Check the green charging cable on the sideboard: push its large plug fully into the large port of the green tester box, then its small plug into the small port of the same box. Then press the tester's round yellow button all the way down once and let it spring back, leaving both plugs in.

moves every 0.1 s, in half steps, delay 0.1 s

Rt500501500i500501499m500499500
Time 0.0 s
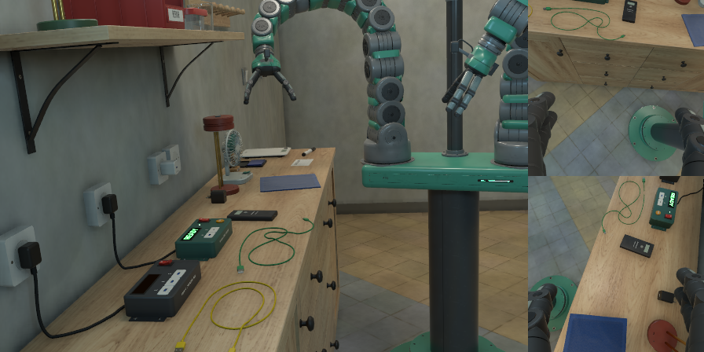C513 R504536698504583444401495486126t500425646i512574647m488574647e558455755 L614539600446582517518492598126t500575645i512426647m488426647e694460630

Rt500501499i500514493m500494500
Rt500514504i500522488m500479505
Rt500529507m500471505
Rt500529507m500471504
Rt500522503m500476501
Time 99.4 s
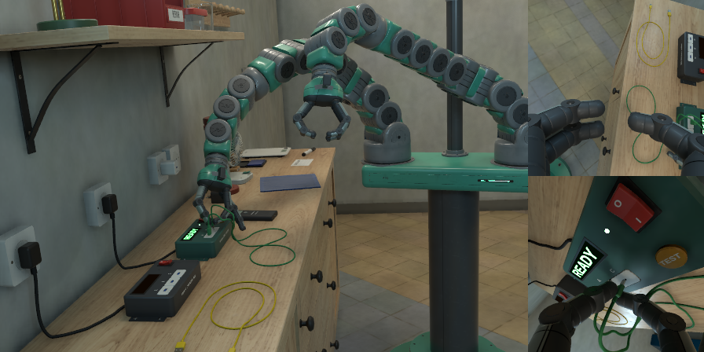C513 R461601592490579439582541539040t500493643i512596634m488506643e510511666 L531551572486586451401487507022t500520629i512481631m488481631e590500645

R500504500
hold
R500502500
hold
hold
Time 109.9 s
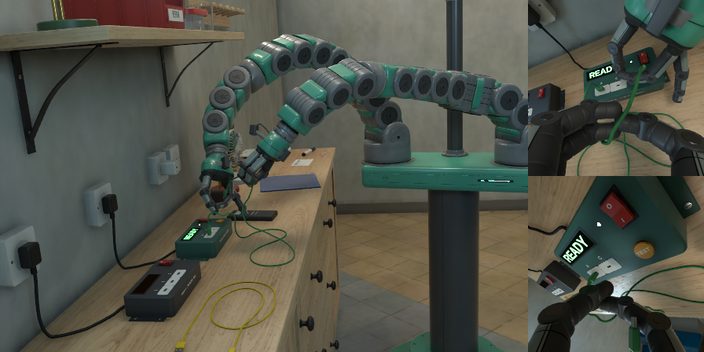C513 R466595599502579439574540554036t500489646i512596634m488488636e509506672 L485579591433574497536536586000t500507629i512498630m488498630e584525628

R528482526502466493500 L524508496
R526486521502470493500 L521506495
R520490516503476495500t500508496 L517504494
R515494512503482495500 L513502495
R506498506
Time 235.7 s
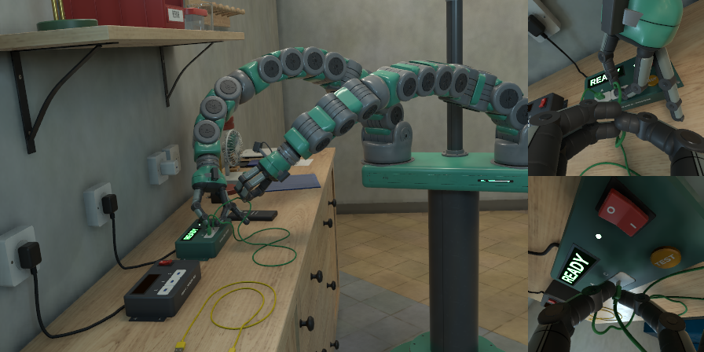C513 R461602593504581441586527543048t500491645i512603628m488508646e501514669 L481588592422562493530547583000t500507630i512497630m488498632e587527629

Rt500511495m500493499
Rt500510493m500493496
hold
hold
hold
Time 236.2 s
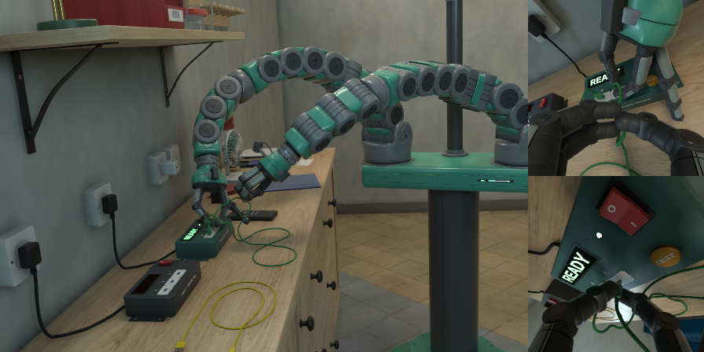C513 R461602593504581441586527543044t500494644i512603628m488508648e501514669 L481588592422562493530547583000t500507630i512497630m488498632e587527629

R500500500
R499502498
R499504498
hold
R498504501t500494503m500496496
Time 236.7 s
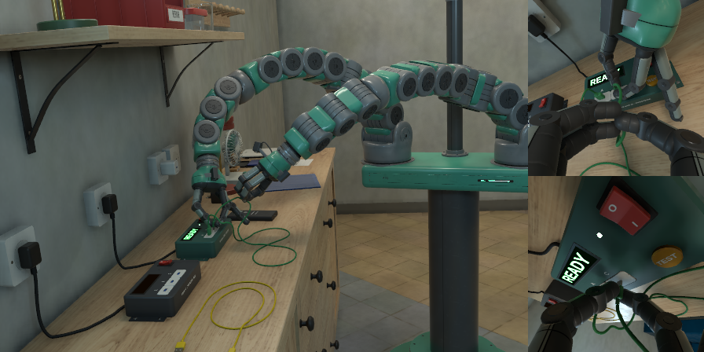C513 R461602593504581441586527543044t500495643i512603628m488508648e501514668 L481588592422562493530547583000t500507630i512497630m488498632e587527629

R500506500t500493503m500497495
Rt500493503
R500502500t500498500m500497496
Rt500504497m500497498
Rt500510494m500497500
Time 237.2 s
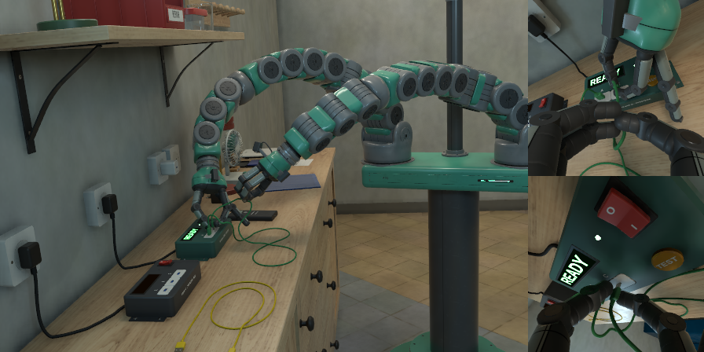C513 R461603592504581441586527543050t500488646i512603628m488506643e500515668 L481588592422562493530547583000t500507630i512497630m488498632e587527629

Rt500514491m500497503
Rt500516490m500494502
Rt500515491m500492502
Rt500511495m500489499
Rt500505500m500485494
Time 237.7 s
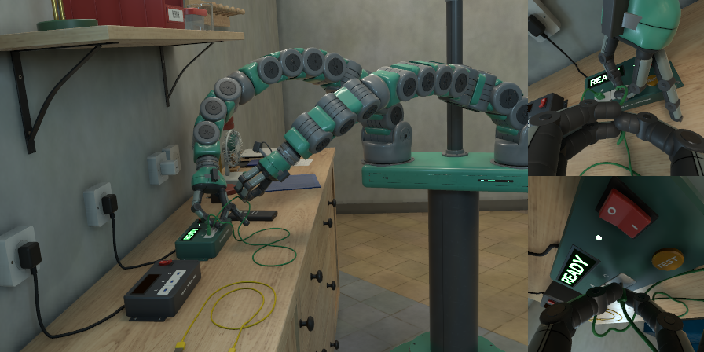C513 R461603593504581441586527543040t500500638i512603628m488510649e500515668 L481588592422562493530547583000t500507630i512497630m488498632e587527629

hold
hold
R500498500t500492504i500501499m500502500
R502496499t500493503
R500494500
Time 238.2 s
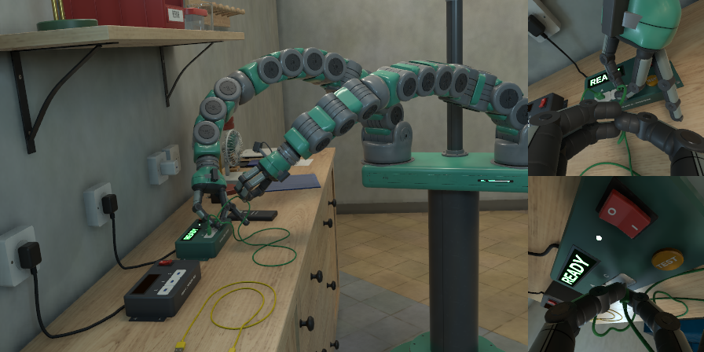C513 R461603593504581441586527543039t500501640i512604628m488511650e500514668 L481588592422562493530547583000t500507630i512497630m488498632e587527629

R500494500t500495501
Rm500499500
Rt500499500
Rt500500501
hold
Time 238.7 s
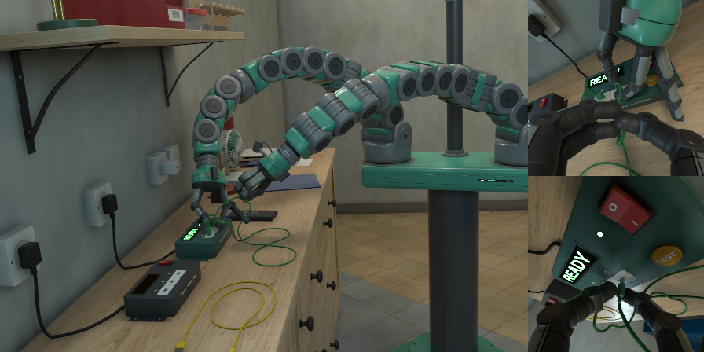C513 R461602593504581441586527543049t500492643i512604627m488512650e501514669 L481588592422562493530547583000t500507630i512497630m488498632e587527629

Rt500500502
Rt500499501
hold
hold
hold
Rt500500501
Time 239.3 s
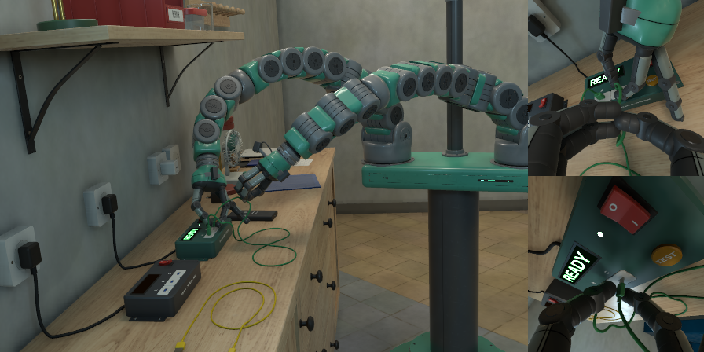C513 R461602593504581441586527543049t500492645i512604627m488511650e501514669 L481588592422562493530547583000t500507630i512497630m488498632e587527629

hold
Rt500500501
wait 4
R500502500
hold
hold
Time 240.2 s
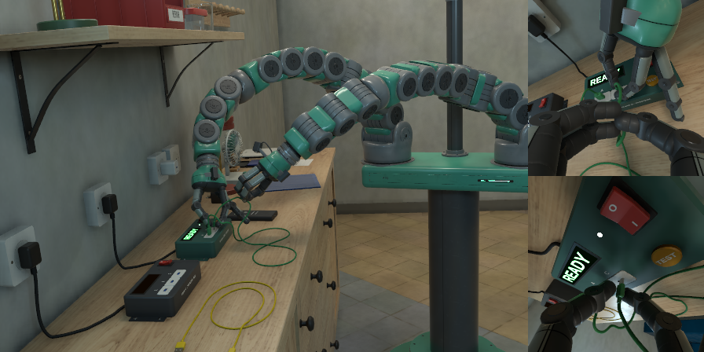C513 R461602593504581441586527543049t500491646i512604627m488511650e501514669 L481588592422562493530547583000t500507630i512497630m488498632e587527629

hold
hold
hold
hold
hold
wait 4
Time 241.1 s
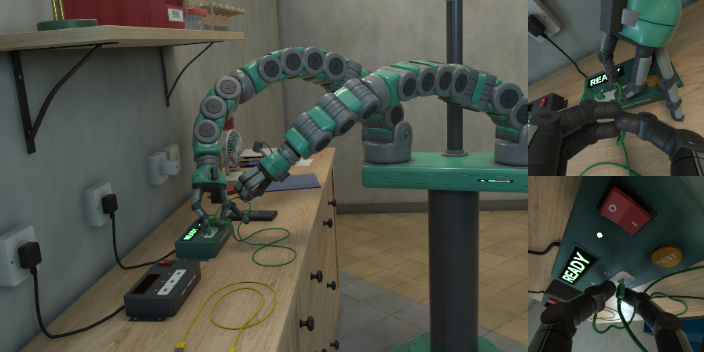C513 R461602593504581441586527543050t500491646i512604627m488511650e501514669 L481588592422562493530547583000t500507630i512497630m488498632e587527629

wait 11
Rm500503500
hold
hold
Rm500503500
hold
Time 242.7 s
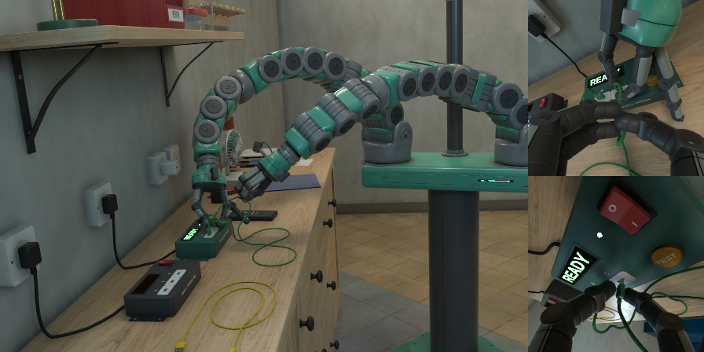C513 R461602593504581441586527543051t500491646i512604627m488514650e501514669 L481588592422562493530547583000t500507630i512497630m488498632e587527629

Rm500503500
hold
Rm500503500
hold
Rm500503500
hold
Rm500502500
hold
R499498504500494500500m500501499
R500498506500486500500
